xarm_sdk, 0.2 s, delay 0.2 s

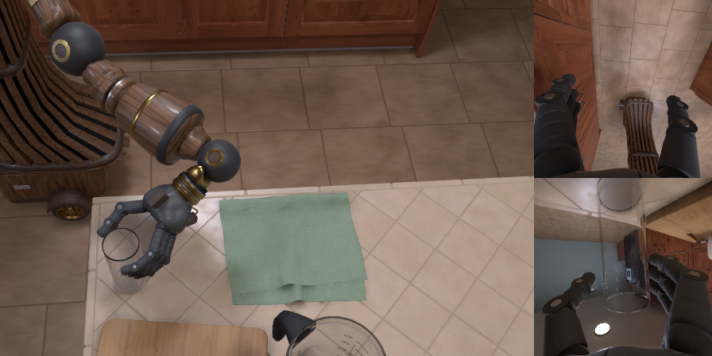R 310 -858 1009, -76 -49 -42, 54 -84 0, 78, tips 0 -51 145, 23 45 147, 0 45 147, -23 45 147. L 698 237 974, 0 0 -100, 0 -100 0, 126, tips 0 76 145, 23 -74 147, 0 -74 147, -23 -74 147. Camera 452 -1380 2036, 11 54 -84, 99 -10 6
right.set_servo_cartesian([310.5, -857.8, 1009.0, -179.6, 65.0, 33.2])
right.set_gripper_position(527)
right.move_thumb(0.0, -51.2, 145.3)
right.move_index(23.0, 44.7, 146.6)
right.move_middle(0.0, 44.7, 146.6)
right.move_ring(-23.0, 44.7, 146.6)
left.set_servo_cartesian([697.9, 236.6, 974.1, -180.0, 0.0, 0.0])
left.set_gripper_position(850)
left.move_thumb(0.0, 75.8, 144.9)
left.move_index(23.0, -74.1, 146.5)
left.move_middle(0.0, -74.1, 146.5)
left.move_ring(-23.0, -74.1, 146.5)

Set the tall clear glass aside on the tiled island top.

right.set_servo_cartesian([314.8, -856.7, 1008.6, -179.5, 65.1, 33.4])
right.set_gripper_position(437)
right.move_thumb(0.0, -45.3, 145.3)
right.move_index(23.0, 36.8, 146.6)
right.move_middle(0.0, 36.8, 146.5)
right.move_ring(-23.0, 36.8, 146.5)
left.set_servo_cartesian([700.2, 238.2, 973.0, -180.0, 0.0, 0.1])
